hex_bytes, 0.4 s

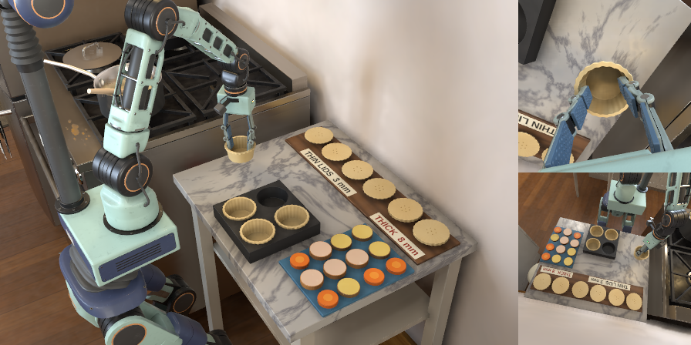R -101 1038 1474, 0 100 1, -96 0 28, 54. Base. Camera 1941, -3 62 79, 100 4 0

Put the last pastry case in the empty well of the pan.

B514E97C58008008009B3800800800
